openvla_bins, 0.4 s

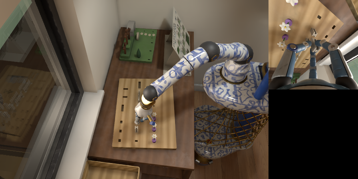R 28 165 1332, -20 58 79, -98 -16 -13, 14, tips 0 -14 147, 13 6 147, -14 7 148. Base. Camera 1299, -4 -61 -79

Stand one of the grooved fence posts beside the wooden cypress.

139 71 172 128 131 130 0 128 128 128 128 128 128 128 128 128 128 128 128
